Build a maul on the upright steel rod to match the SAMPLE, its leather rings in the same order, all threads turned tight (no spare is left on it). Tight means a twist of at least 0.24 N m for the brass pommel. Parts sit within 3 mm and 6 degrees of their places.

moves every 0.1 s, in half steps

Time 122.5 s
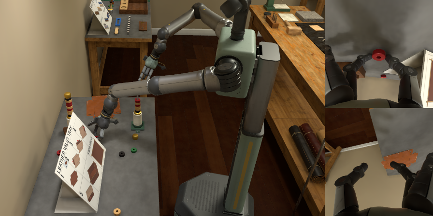C536 R484778723460591505487500401054t500464645i523603629m500535646r477598634e568679759 L418816614461591483540500408030t500524645i523398629m500477647r477398629e505717596

L504454496502504500500t500489496i500506505m500518493r500505504
L518444503502508500500t500488495i500506505m500520492r500506505
Rr500504496 L530432511500512500500t500493497i500506505m500512496r500506505
L539424517500516500500t500494498i500506505m500510497r500506505
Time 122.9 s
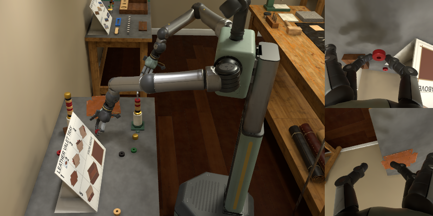C536 R484777723460591505487500401054t500464645i523603629m500535646r477597634e568679759 L421804616460590486533500406027t500523644i523404635m500479646r477404634e496704581

L549420524500520498500t500492498i500507505m500513496r500507505e484432451
L559418530500522498500t500490497i500507504m500515495r500507504e488432460
Rr500504497 L563422532500524498500t500488497i500507504m500518494r500507504e495440466
Re494500496 L565422536500524498500t500487496i500507504m500520493r500507504e495446472
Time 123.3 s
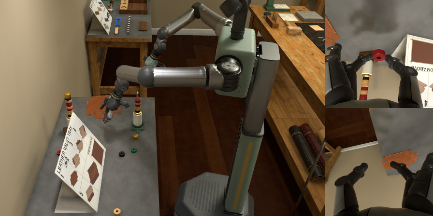C536 R484777723460591505487499401054t500464645i523603629m500535646r477598633e568678759 L434786623458591493516500401026t500523644i523413640m500479646r477412640e494689569

L567422537500524498500t500486495i500507504m500522491r500507504e499448484
Rr500504496 L571428537500524498500t500485495i500507504m500523491r500507504e501456486
L567424537500522500500i500506503r500506503e504452492
Rr500504497 L571428537500524500500r500505502
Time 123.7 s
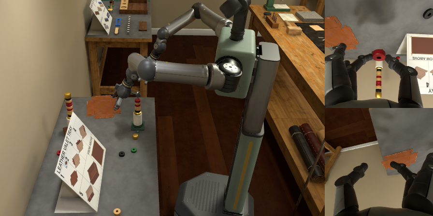C536 R484778723460591505487500401054t500464645i523603629m500535646r477599632e568679759 L449770632457590501498500400026t500523644i523420644m500479646r477420644e494678565

Rr500502498 L571426537500524498500
Rr500504497 L567428537500522498500e508448508
Rr500502498 L570426539500524498500e513432520
Rr500501499 L567430537498524500500e515436517
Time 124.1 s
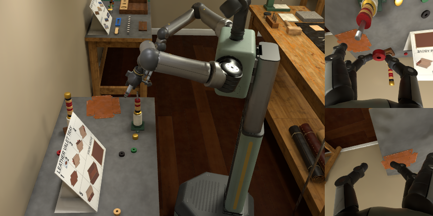C536 R484777723460591505487500401054t500464645i523603629m500535646r477602630e568679759 L464754641459591509480500402026t500523644i523421645m500479646r477422645e496665566

L563436534500520500500e517442517
Rr500502498 L555450530500516498500e519446519
L543472522500512498500t500486495i500501500m500521492e513466520
L531494515t500488496m500519493r500500501e505490516
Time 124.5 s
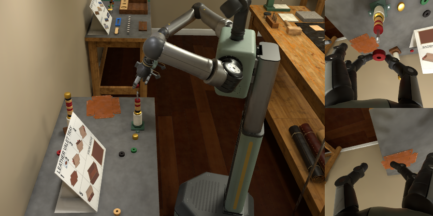C536 R484777723460591505487500401054t500464645i523603629m500535646r477601631e568679759 L475746647460591513469500405026t500523644i523422645m500479646r477422645e500654569

L516506507t500493498i500501501m500512496r500501501
L506512500500502500500t500494498m500509497
L502510496r500501500
L502506496
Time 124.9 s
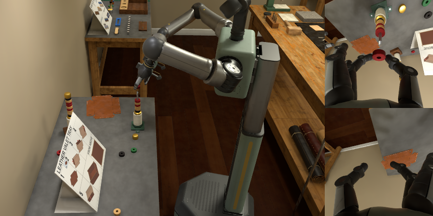C536 R484778723460591505487500401054t500464645i523603629m500535646r477601631e568679759 L476748647460591513468500405027t500523645i523423646m500479646r477423646e499655571

L502504498i500500499m500510497
L502502498
hold
hold
hold
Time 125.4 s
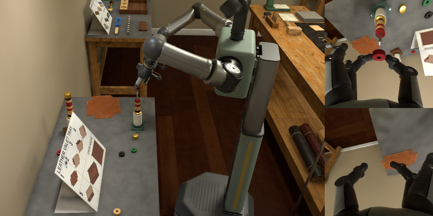C536 R484778723460591505487500401054t500464645i523603629m500535646r477601631e568679759 L476749647460591513468500405027t500523645i523423645m500479646r477423645e499655571

L502512494
L504522494
L504522494
L502516496
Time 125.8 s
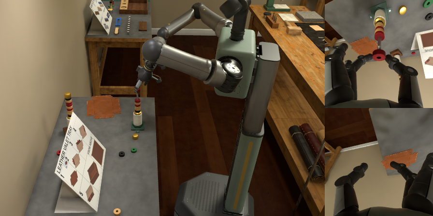C536 R484778723460591505487500401054t500464645i523603629m500535646r477601631e568679759 L476753647460591513468500405027t500523645i523423645m500479646r477423645e498657571

L502510496
L502508498
L502506498
L502506498
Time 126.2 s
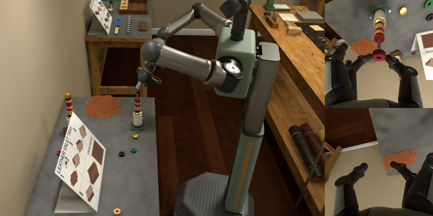C536 R484778723460591505487500401054t500464645i523603629m500535646r477601631e568679759 L476755647460591513468500405027t500523645i523423645m500479646r477423645e498659571

hold
hold
hold
L502514498
L502530496
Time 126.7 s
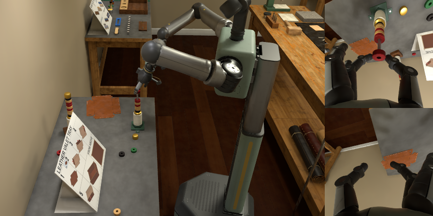C536 R484777723460591505487500401054t500464645i523603629m500535646r477601631e568679759 L476756647460591513468500405027t500523645i523423645m500479646r477423645e497660572

L502546496
L502554498e493530514
L502544498
L502522498
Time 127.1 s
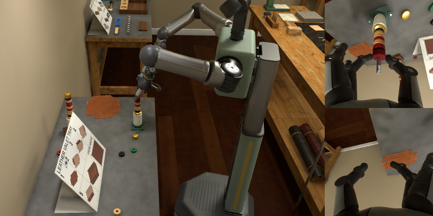C536 R484778723460591505487500401054t500464645i523603629m500535646r477601631e568679759 L476767647460591513468500405027t500523644i523423645m500479646r477423645e496666574

L504508498r500499500
hold
Lm500511497
Lt500491498m500514496
Lt500493498m500511497
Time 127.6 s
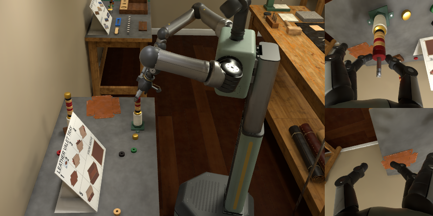C536 R484778723460591505487500401054t500464645i523603629m500535646r477601631e568679759 L476768647460591513468500405027t500524645i523423645m500479646r477422645e496667574

L502500496500498500500t500498499m500504499
Lt500501500m500499500
L502500498500498500500
L504500496500496500500t500501500m500499500
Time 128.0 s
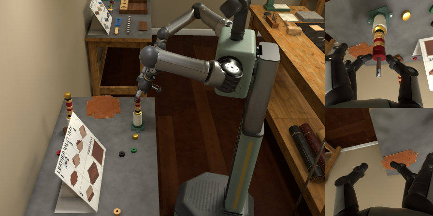C536 R484778723460591505487500401054t500464645i523603629m500535646r477601631e568679759 L476768647460591512470500405030t500525645i523423645m500477646r477422645e496667574

L522494491500498500500t500501500m500499500
L541490484500502500500t500503500i500497499m500497500r500497498
L557488468t500507500i500490495m500493500r500490495
L560490450t500510500i500486493m500490500r500486492
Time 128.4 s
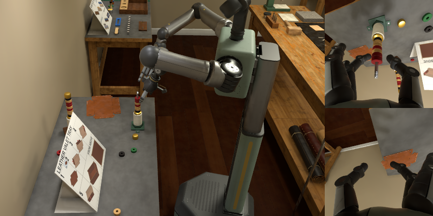C536 R484778723460591505487500401054t500464645i523603629m500535646r477601631e568679759 L486767642460591513470500405039t500529645i523417642m500473646r477416642e496665573

L533502423500494500500t500509500i500486492m500491500r500486492e500496448
L502518402500488498500i500487492r500487491e501504426
L488526392500486498500i500489492r500489492
L486526392500486500500i500492494
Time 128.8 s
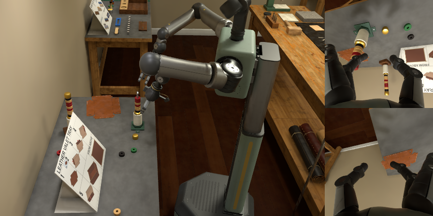C536 R484778723460591505487500401054t500464645i523603629m500535646r477601631e568679759 L486770621460591510478500403052t500536645i523401632m500466646r477400632e496666557

L486526392500486500500r500496496
L488524394500486498500i500498498r500498498e522518399
L488524394500486498500e530514401
L486524394500486500500i500498498e538536394
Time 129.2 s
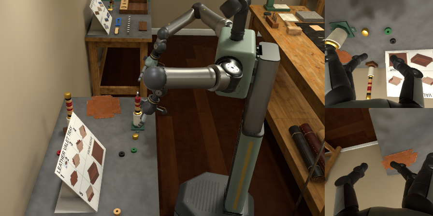C536 R484777723460591505487500401054t500464645i523603629m500535646r477601631e568679759 L482776598460591505488501401053t500536645i523400631m500466646r477398629e501670535

L486526394498486500500i500497497e546548394
L486526392498486498500e556544398
L486524392500486498500e568548397
L488524394500486500500e573540409
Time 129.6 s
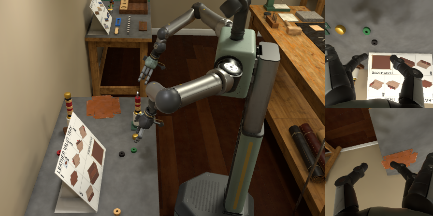C536 R484778722460591505487500401054t500464645i523603629m500535646r477601631e568679759 L479782575460592501499500400053t500536645i523400631m500466646r477398629e513680511

L488526394500486500500e573528423
L486524396500486500500e575526433
L486524396500486500500e576530439
L486524394500486500500e570520449
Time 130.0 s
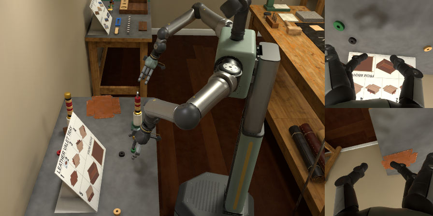C536 R484777722460591505487500401054t500464645i523603629m500535646r477601631e568679759 L475788552461592496510500400053t500536645i523400631m500466646r477398629e531687495

L486524396500486500500
L486524396500486500500
L486524396500486500500
L486524396500486500500
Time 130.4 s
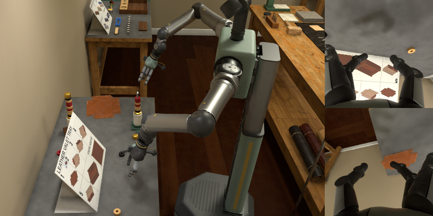C536 R484777722460591505487500401054t500464645i523603629m500535646r477601631e568679759 L471793529462592493520500402053t500536645i523400631m500466646r477398629e544689488

L486524396500486500500
L488524398500486500500
L486522398500486500500
L486524396500486500500
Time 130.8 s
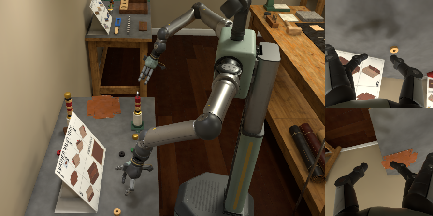C536 R484777722460591505487500401054t500464645i523603629m500535646r477601631e568679759 L467799506463592489530500405053t500536645i523400631m500466646r477398629e549690486

L486528398500486500500
L488534406498488500500
L494538442498494500500
L499538474
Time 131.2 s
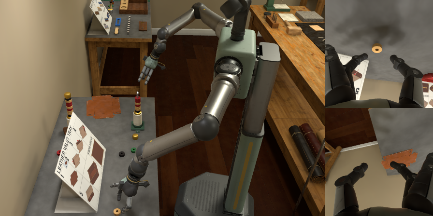C536 R484777722460591505487500401054t500464645i523603629m500535646r477601631e568679759 L465808489465593486537500407053t500536645i523400631m500466646r477398629e547691486

L502522496
hold
hold
hold
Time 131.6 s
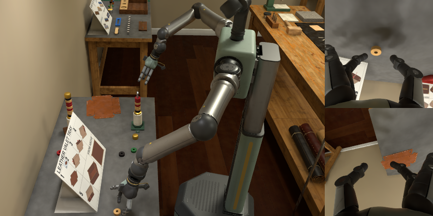C536 R484777722460591505487500401054t500464645i523603629m500535646r477601631e568679759 L465809489465592486537500407053t500536645i523400631m500466646r477398629e546692487

L502498500
hold
L498502502t500497500i500498498m500503500
L490510504t500495500m500504500
L484520505m500504500
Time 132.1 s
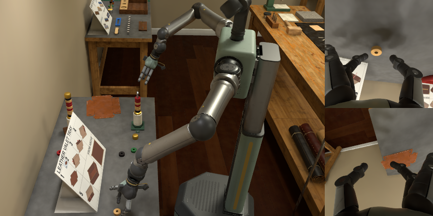C536 R484777722460591505487500401054t500464645i523603629m500535646r477601631e568679759 L463811489465592486537500407049t500535645i523400632m500467646r477398629e544693488

L480530503t500495500m500504500
L482530505502500500500t500495500m500504500
L492524502t500495500m500504500
L498510500500498500500t500495500m500504500
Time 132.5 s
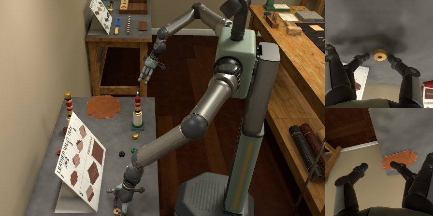C536 R484778722460591505487500401054t500464645i523603629m500535646r477601631e568679759 L459817490465593487537500407040t500529645i523400632m500472646r477398629e538696492

L502502500t500495500m500504500
L502500502500498502500t500496500m500504500
L502500502500496502500t500495500m500504500
L502500502500496500500t500495500m500504500
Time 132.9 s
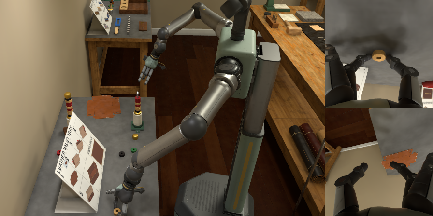C536 R484777722460591505487500401054t500464645i523603629m500535646r477601631e568679759 L460817489465592485539500408032t500526645i523400632m500476646r477398629e537696492

Lm500504500
L502488504t500497499
L502464504502502500500t500492497i500499499m500512496r500504503
L503442518500506500500t500487495i500503502m500521492r500506505
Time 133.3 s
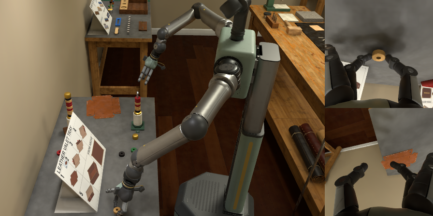C536 R484778722460591505487500401054t500464645i523603629m500535646r477601631e568679759 L459814490465593486539500408029t500524645i523401632m500477646r477398630e539695491

L508434548500512500500t500492498i500506505m500513496r500506505
L509438576500514500500t500494498i500506505m500510497r500506505
L511450588500514500500t500492498i500504503m500513496r500506505
L510456594500514500500t500490497i500503502m500515495r500507505
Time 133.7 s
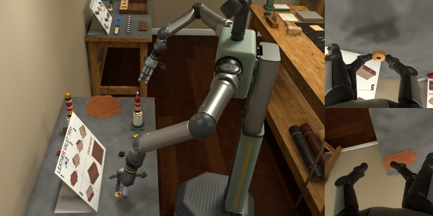C536 R484777722460591505487500401054t500464645i523603629m500535646r477601631e568679759 L461802504464593489530500405028t500523645i523408638m500478646r477406636e544691488

L510458598500516500500t500492498i500503502m500513496r500507504
L510458598500516500500t500494498m500510497r500507504
L510458596500516500500i500502501m500509497r500507504
L512458596500516500500i500502501r500507504
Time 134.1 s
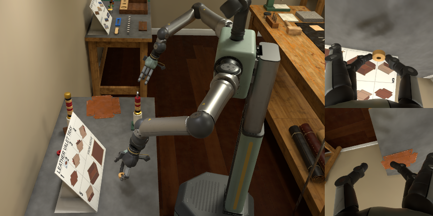C536 R484777722460591505487500401054t500464645i523603629m500535646r477601631e568679759 L463793525462592493518500402028t500524645i523411640m500478646r477414641e542690489

L512460596500516500500i500502501r500506503e463490519
L510458598500516500500i500503502r500504502
L510458596500516500500i500504502r500503501
L512458598500516498500
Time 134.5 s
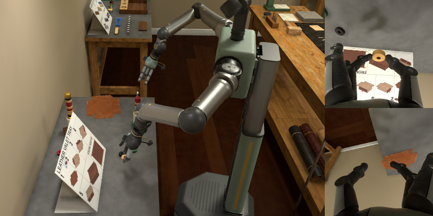C536 R484777722460591505487500401054t500464645i523603629m500535646r477601631e568679759 L466784546462592498506500400028t500523644i523415642m500478646r477420644e535688493

L512458596500514498500
L510458596500514500500i500502501r500501501e440482544
L510458598500516500500i500503501e436476551
L510460594500516500500e442470554
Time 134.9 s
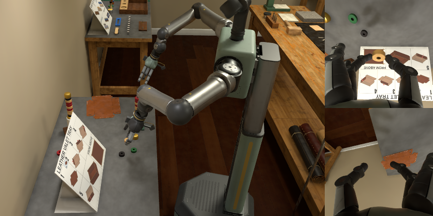C536 R484777722460591505487500401054t500464645i523603629m500535646r477601631e568679759 L468775568462592502494500400028t500523644i523418644m500478646r477421645e522685502

L510458596500516500500
L512458596500516500500i500503501
L512458596500516500500
L510458598502516500500
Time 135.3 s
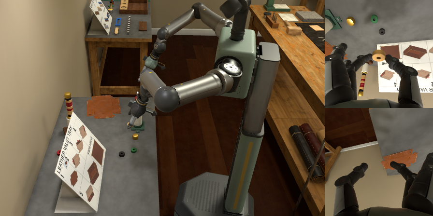C536 R484777722460591505487500401054t500464645i523603629m500535646r477601631e568679759 L470766589462592507482500402028t500523644i523422645m500478646r477422646e511679515

L510458598502514500500e455460576
L512458596500514500500e459442586
L512458594500516500500e467444587
L512458594500516500500e473458585
